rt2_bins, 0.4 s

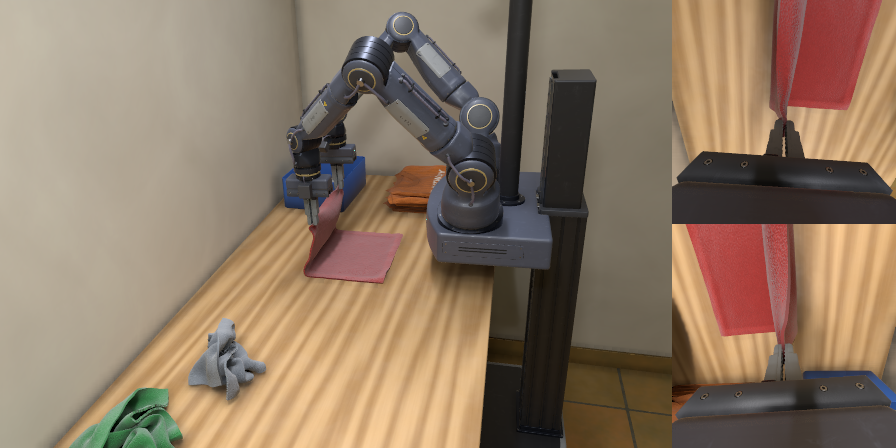R 459 -90 168, -4 0 -100, 100 -2 -4, 3. L 463 169 167, -3 0 -100, -100 2 3, 4. Base. Camera 6 1540 809, 25 -87 -41, -97 -25 -5

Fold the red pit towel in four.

0 82 128 108 128 125 128 255 82 128 107 128 126 127 255 128 128 128
